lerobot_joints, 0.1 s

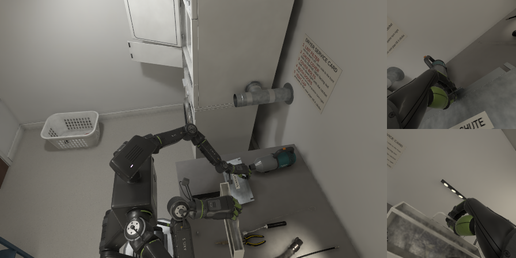R joints 108 56 -41 121 66 -104 49, 417 -258 626, 58 -1 -82, 82 0 58, 0, tips 16 49 122, 23 55 125, 6 49 123, -10 43 56, -22 42 51. L joints 75 34 -112 77 6 -43 105, 654 205 61, 36 2 -93, -93 -5 -36, 0, tips 16 -43 123, 24 -56 125, 7 -57 124, -10 -42 57, -22 -41 51. Torso joints 446. Base. Camera 243 -638 1492, 6 68 -73, 99 -11 -2
{"right_j1.pos": 107.9, "right_j2.pos": 56.3, "right_j3.pos": -40.6, "right_j4.pos": 121.0, "right_j5.pos": 66.3, "right_j6.pos": -103.8, "right_j7.pos": 49.0, "right_grip.pos": 0, "right_thumb_x.pos": 16.0, "right_thumb_y.pos": 49.5, "right_thumb_z.pos": 122.1, "right_index_x.pos": 23.2, "right_index_y.pos": 55.3, "right_index_z.pos": 125.1, "right_middle_x.pos": 5.7, "right_middle_y.pos": 49.4, "right_middle_z.pos": 123.2, "right_ring_x.pos": -10.1, "right_ring_y.pos": 43.2, "right_ring_z.pos": 55.8, "right_little_x.pos": -21.9, "right_little_y.pos": 42.2, "right_little_z.pos": 51.1, "left_j1.pos": 74.6, "left_j2.pos": 33.7, "left_j3.pos": -111.9, "left_j4.pos": 76.8, "left_j5.pos": 6.3, "left_j6.pos": -42.6, "left_j7.pos": 105.1, "left_grip.pos": 0, "left_thumb_x.pos": 15.6, "left_thumb_y.pos": -42.7, "left_thumb_z.pos": 123.3, "left_index_x.pos": 23.8, "left_index_y.pos": -56.5, "left_index_z.pos": 125.1, "left_middle_x.pos": 6.5, "left_middle_y.pos": -57.2, "left_middle_z.pos": 124.3, "left_ring_x.pos": -9.6, "left_ring_y.pos": -41.5, "left_ring_z.pos": 56.9, "left_little_x.pos": -21.7, "left_little_y.pos": -41.2, "left_little_z.pos": 50.9, "t1.pos": 446.1, "forward.pos": 0.0, "left.pos": 0.0, "turn_left.pos": 0.0}

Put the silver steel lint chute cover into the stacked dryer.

{"right_j1.pos": 108.0, "right_j2.pos": 56.2, "right_j3.pos": -40.6, "right_j4.pos": 120.8, "right_j5.pos": 66.3, "right_j6.pos": -103.9, "right_j7.pos": 48.9, "right_grip.pos": 0, "right_thumb_x.pos": 17.1, "right_thumb_y.pos": 64.0, "right_thumb_z.pos": 115.2, "right_index_x.pos": 20.9, "right_index_y.pos": 44.2, "right_index_z.pos": 120.4, "right_middle_x.pos": 5.3, "right_middle_y.pos": 42.8, "right_middle_z.pos": 119.4, "right_ring_x.pos": -10.1, "right_ring_y.pos": 43.2, "right_ring_z.pos": 55.8, "right_little_x.pos": -21.9, "right_little_y.pos": 42.2, "right_little_z.pos": 51.1, "left_j1.pos": 72.6, "left_j2.pos": 36.7, "left_j3.pos": -110.8, "left_j4.pos": 83.1, "left_j5.pos": -7.1, "left_j6.pos": -49.2, "left_j7.pos": 112.6, "left_grip.pos": 0, "left_thumb_x.pos": 16.4, "left_thumb_y.pos": -56.1, "left_thumb_z.pos": 118.0, "left_index_x.pos": 22.2, "left_index_y.pos": -48.8, "left_index_z.pos": 122.2, "left_middle_x.pos": 6.1, "left_middle_y.pos": -51.6, "left_middle_z.pos": 121.9, "left_ring_x.pos": -10.6, "left_ring_y.pos": -42.4, "left_ring_z.pos": 56.0, "left_little_x.pos": -21.4, "left_little_y.pos": -41.3, "left_little_z.pos": 50.7, "t1.pos": 445.6, "forward.pos": 0.0, "left.pos": 0.0, "turn_left.pos": 0.0}
